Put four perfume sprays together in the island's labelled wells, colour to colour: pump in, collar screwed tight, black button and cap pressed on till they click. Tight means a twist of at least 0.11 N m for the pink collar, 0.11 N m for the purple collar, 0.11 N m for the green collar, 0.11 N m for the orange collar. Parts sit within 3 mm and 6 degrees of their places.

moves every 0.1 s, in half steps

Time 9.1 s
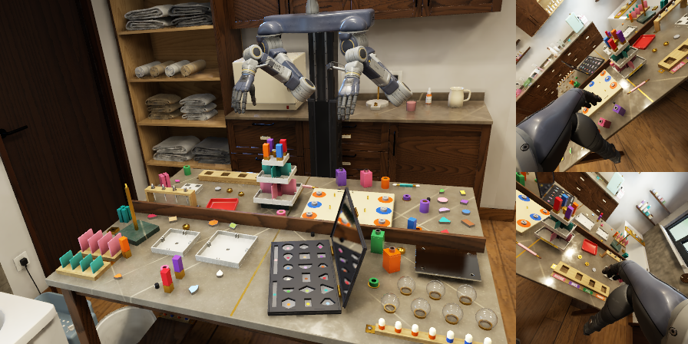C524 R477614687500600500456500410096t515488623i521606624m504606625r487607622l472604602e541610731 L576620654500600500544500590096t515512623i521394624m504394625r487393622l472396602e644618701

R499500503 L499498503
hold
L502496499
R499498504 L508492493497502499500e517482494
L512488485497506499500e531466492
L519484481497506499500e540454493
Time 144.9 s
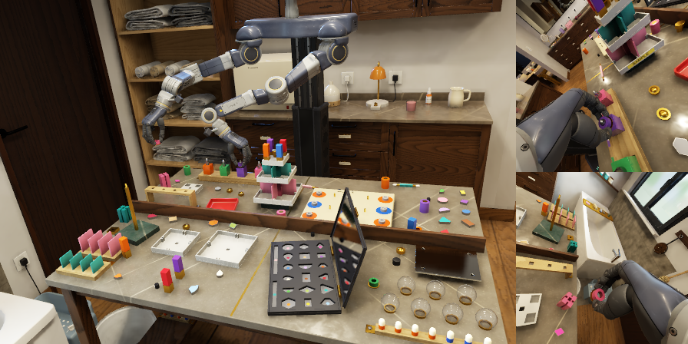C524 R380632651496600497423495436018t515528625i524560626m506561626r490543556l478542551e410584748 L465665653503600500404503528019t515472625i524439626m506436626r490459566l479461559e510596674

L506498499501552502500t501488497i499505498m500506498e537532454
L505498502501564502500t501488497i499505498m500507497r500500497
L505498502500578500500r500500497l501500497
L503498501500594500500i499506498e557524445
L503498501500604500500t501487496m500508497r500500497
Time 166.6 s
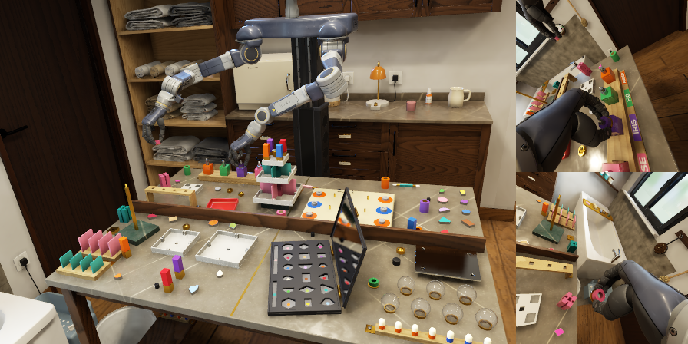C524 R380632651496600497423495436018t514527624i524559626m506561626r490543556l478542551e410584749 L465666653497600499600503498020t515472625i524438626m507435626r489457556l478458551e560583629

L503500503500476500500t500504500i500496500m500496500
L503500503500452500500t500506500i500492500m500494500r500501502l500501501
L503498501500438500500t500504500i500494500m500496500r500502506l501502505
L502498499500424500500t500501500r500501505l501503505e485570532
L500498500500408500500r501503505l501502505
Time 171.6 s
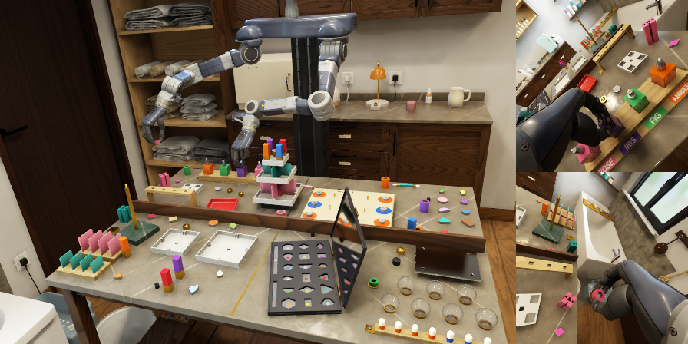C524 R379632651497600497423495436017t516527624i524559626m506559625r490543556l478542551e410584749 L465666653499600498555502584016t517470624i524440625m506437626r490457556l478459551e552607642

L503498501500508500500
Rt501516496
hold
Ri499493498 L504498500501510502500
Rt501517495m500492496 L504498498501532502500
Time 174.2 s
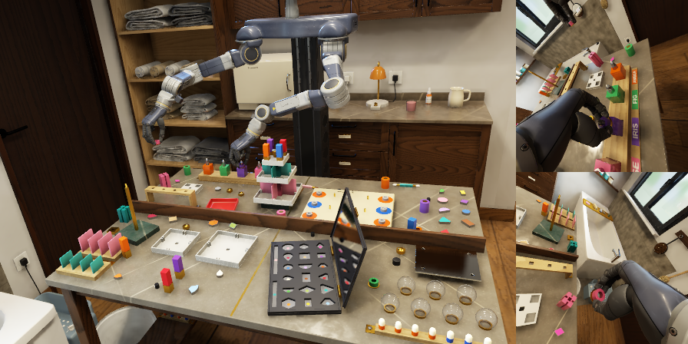C524 R380632651496600497423495436017t514528624i524559625m507560625r490543556l478542551e410584749 L465665653497600499598503522017t519471624i524440625m506437626r490457556l478459551e563593632

L503500501500496500500t499503500i500497500m500497500
L503502503499462498500t498503500i500496500m500496500
Rt503519495 L503500503500424500500t498506500i500492500m500493500r500501502l500501501e476564536
L501498502498408501500t498504500m500495500r500504504l501503503
L501498502498404501500i500495500r500501505l501502505e433550548
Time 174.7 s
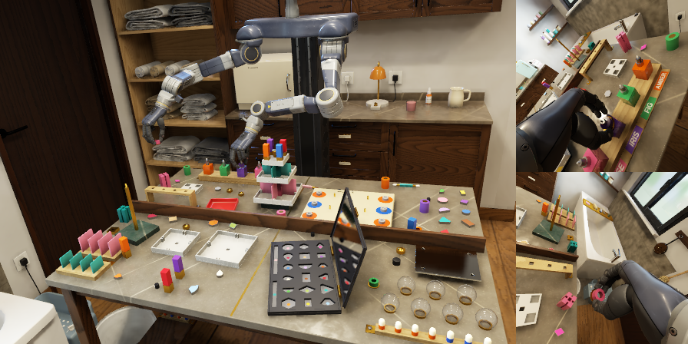C524 R380631651496600497423495436017t515528624i524559625m507560625r490543556l478542551e410584749 L465666652498600498578502563030t517476624i524432625m506430626r490458557l478460552e559604638

L501500502500402500500r500501503
L500498500500404500500t499500500i500499500r499499505e416526553
L503500501499404498500l500500502
L503500503499410498500t499495500i500503500m500505499r500501505l500500504e421504553
L504500505498444501500i500504500m500506499
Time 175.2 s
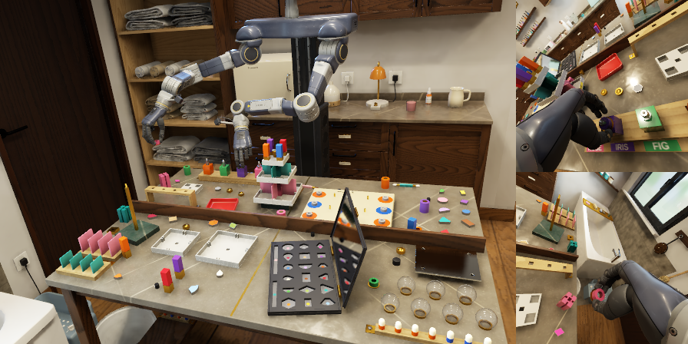C524 R379632651497600497423495436017t515528624i524559625m507560625r490543556l478542551e410584748 L465666652501600498495502600028t515475624i524431625m506432625r490459565l478461558e538610652

L503496501498480501500t500495500i500504500
L504498500t500496500i500504500m501505500
Lt500496500i500504500
Lt500501500i500504500m500499500
L503500501500508500500i500504500m500499500
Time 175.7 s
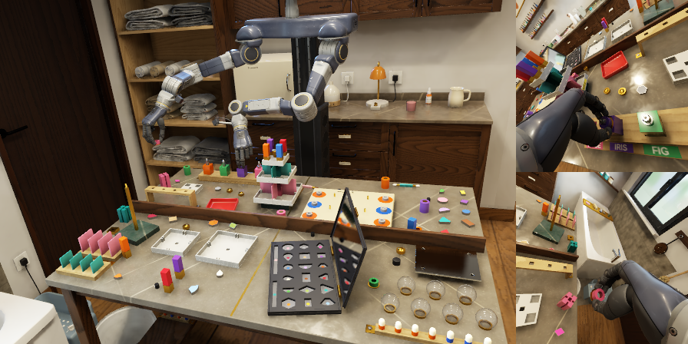C524 R380632651496600497423495436017t515528624i524559625m507560625r490543556l478542551e410584748 L465666652501600497492503600021t515472625i524437625m506436625r490460566l478461560e536610654

L503500501500546500500i500505500
L503500501500580500500t500494499i500501500m500502500e567496452
L505498502500560500500t501487497i499503498m500506498r500500498l501500498
Rt501518494m499492497 L507498501500522500500t501481494i499506497m499509496r500500497
Lt500486496i499506498m499507497l501500497
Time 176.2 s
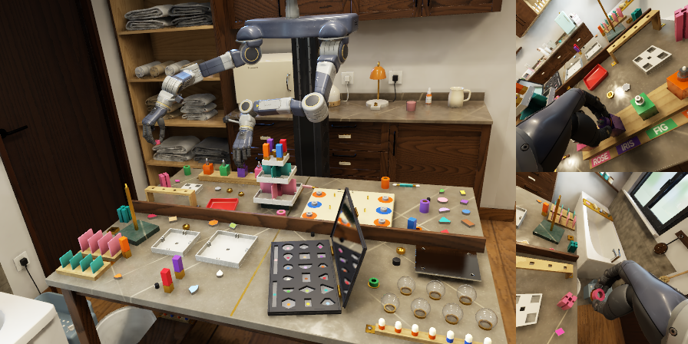C524 R380632651496600497423495436017t515528624i524559625m506560625r490543556l478542551e410584749 L465666652500600497532502595017t516470624i523439625m506436625r490460565l479461558e545610647

Lm500508497r500500497l501500497
Lr500500497
Lr500500497l501500498
Lt499488497i499504499r500500497l500500498
L504498500501502502500
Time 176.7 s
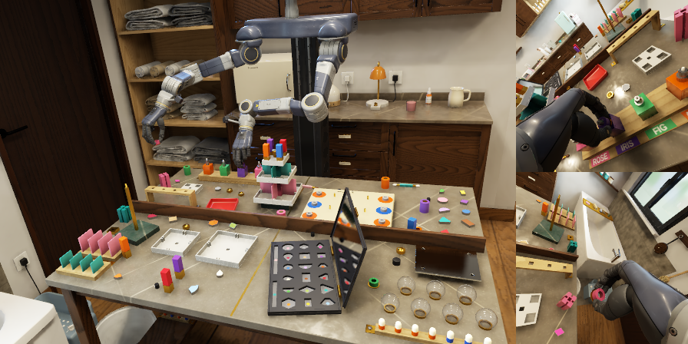C524 R380632651496600497423495436016t515529624i524560626m506560626r490543556l478542551e410584749 L465666653500600497532502595016t516469624i524441625m507435625r490460560l479461554e546610647

L503498501501524502500r500499497l500500498
L502498499500554500500e544486470
L504498498498550501500
L504498500t497486496i499505498m499508497r499499498l500499499
L503498501500506500500t495484495i499506498
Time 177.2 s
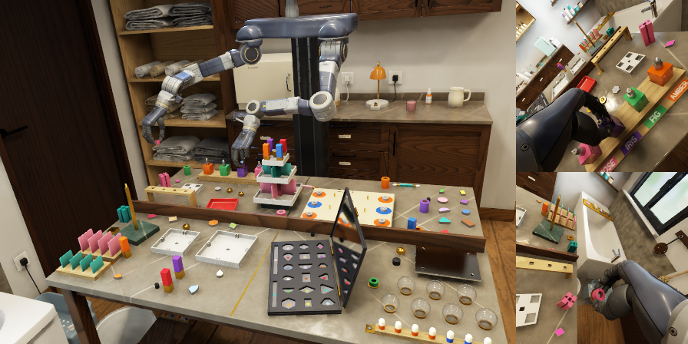C524 R380632651496600497423495436016t515529624i524560626m506560626r490543556l478542551e410584749 L465666653499600497558503581015t519469624i523440625m506437625r490459557l479460552e553608643

Lt495483494i499507497m500509496l500499499
Lm500510496r500498499l500499499
Lt495485495m500509497r500499499
Lt497493498i499503499m500504498
L504498498500498500500t500501500i500499500m500499500r500501501l500501501
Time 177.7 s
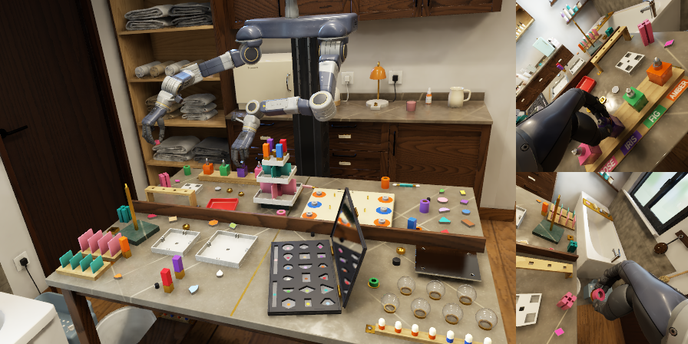C524 R380632651496600497423495436016t515529624i524560626m506560626r490543556l478542551e410584749 L465666653499600498558502581015t519469624i523440624m506437625r490458556l478459551e553608642

Lt500502500i500498500m500498500
L503498501t500503500i500497500m500497500
Lt499503500i500496500m500496500
Lt498507500i500492501m500493500r500501502l501500502
Lt497506500i500492501m500495500
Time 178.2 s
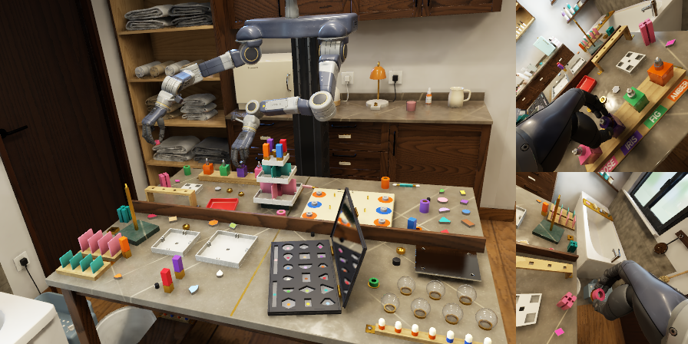C524 R380632651496600497423495436016t515529624i524560626m506560626r490543556l478542551e410584749 L465666652499600498558502582028t518475624i523433625m506430625r490459558l478460553e553608643

Lr500501506l501501505
Lt498502500r500500504
L502500504r500500503l500500502
Lt499500500r500500502l500500502
Lr500500502
Lr500500502
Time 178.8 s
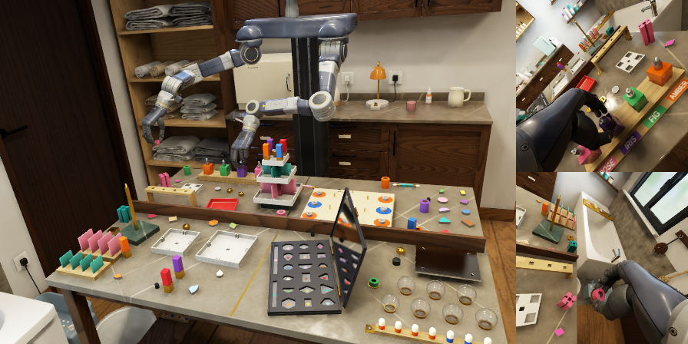C524 R380632651496600497423495436016t515529624i524560626m506560626r490543556l478542551e410584749 L465666653499600498558502582034t516478624i523429625m506428625r490460563l478461558e553608643

Lr500500502l500500502
R511498500500498500500 L504490500
R534502498500492500500i498490497m500491496 L504466500
R561508500500484500500 L511448495m501501500e506480484
R586512498500476500500 L539446479e533478475
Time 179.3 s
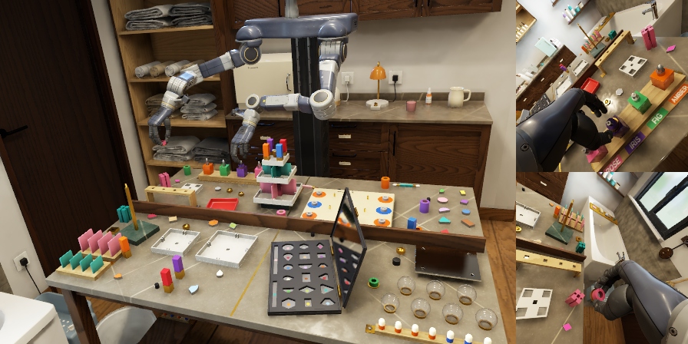C524 R386633650497600497427496431016t514529624i524559626m506560626r490543556l478542551e411586750 L465660652499600498558502582034t515478624i523429625m506429625r490460566l478461560e553606641

R603514497500470500500 L568454465500498500500t500499500e566484472
R611516496500468500500 L587466454e590490477
R611516494500470500500 L595474447500498500500t500498500i500501500e601488483
R611516494500470500500 L596478446500496500500t499499500e606484489
R610518497501468497500 L595476448500496500500t500499500m500501500e606480498
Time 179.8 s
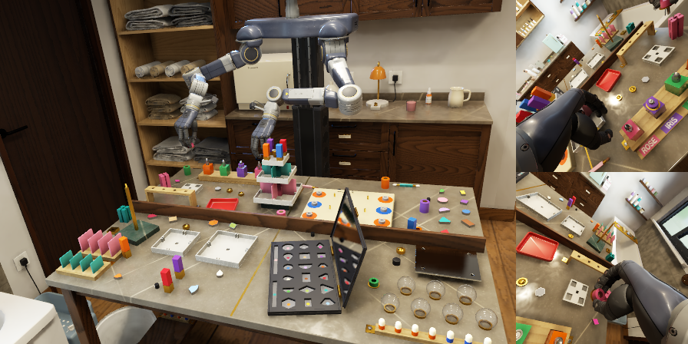C524 R418638649498600496452495412016t514528624i524559626m506560626r490543556l478542551e412590751 L490650638498600497556503583031t515476624i523430625m507429625r490460566l478461560e578602636

R610518497501468497500 L595476448e607478507
R610516497500470500500 L595476447500498500500t500499500i500501500e608472515
R610516497500470500500 L595476447500496500500t500493499i500504499m499503499r500500499l501500499e605468523
R609516495500468500500 L595476447t500499500i500501500m500501500r500500501l501500500e600466531
R609518495501468497500 L595476448499496498500t500493498i500504499m500504499r500500499l500500499e596464537
